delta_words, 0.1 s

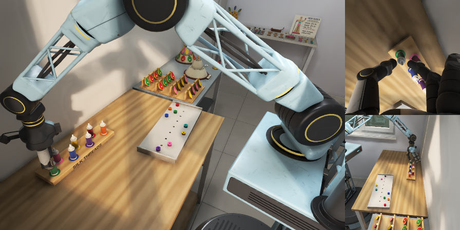R -401 614 554, -4 99 10, -42 -11 90, 27, tips 0 -27 176, 30 117 163, 0 23 178, -30 119 162. Camera 713, 4 58 81, 100 -6 0

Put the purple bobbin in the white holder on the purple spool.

R up 4 close 1t500500500i500507494m500500500r500505496
